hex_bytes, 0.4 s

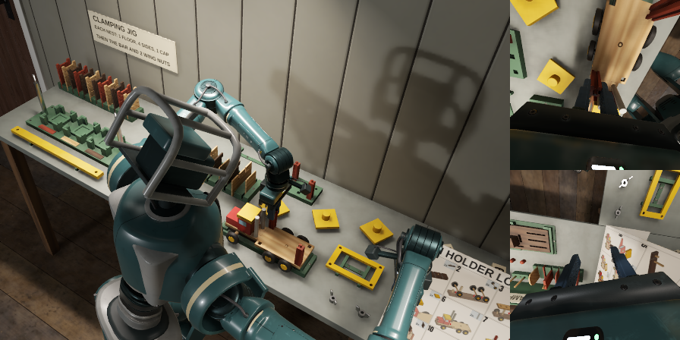R 358 940 588, 1 100 1, 18 -1 98, 56. L 97 1066 955, -1 100 0, -53 -1 -85, 17. Base. Camera 1983, 3 68 73, 100 -4 0

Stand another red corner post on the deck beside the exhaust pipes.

8008008008008008007CB7FB801846800800800EA7800800800
